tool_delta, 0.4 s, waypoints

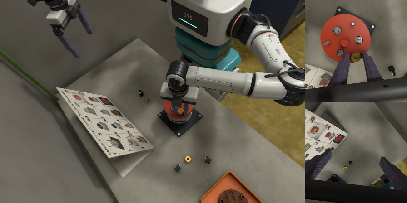R -381 504 606, 0 100 0, 23 0 97, 128. L 1 716 355, 0 100 0, 95 0 -30, 33. Base. Camera 866, -14 86 49, 99 16 0

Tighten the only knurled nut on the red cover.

R500500500 L500500500500500398500
